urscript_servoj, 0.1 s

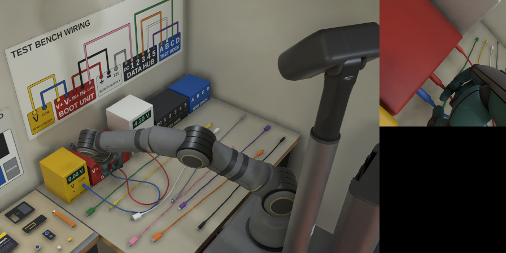R joints -37 51 -21 60 -14 79 116, 562 140 46, 7 10 -99, 3 -99 -10, 3, tips 15 28 90, 15 51 91, 6 36 62. Torso joints 502. Base. Camera -226 787 995, 48 -64 -61, -79 -61 2
servoj([-0.6427, 0.8964, -0.3741, 1.0492, -0.2438, 1.3792, 2.0179])
rq_move(245)
set_thumb([0.015, 0.028, 0.090])
set_index([0.015, 0.051, 0.091])
set_middle([0.006, 0.036, 0.062])
set_torso([0.502])
set_base([0.000, 0.000, 0.0000])

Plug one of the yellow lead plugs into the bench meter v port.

servoj([-0.7129, 0.7151, -0.3714, 1.2878, -0.3258, 1.2479, 1.9047])
rq_move(244)
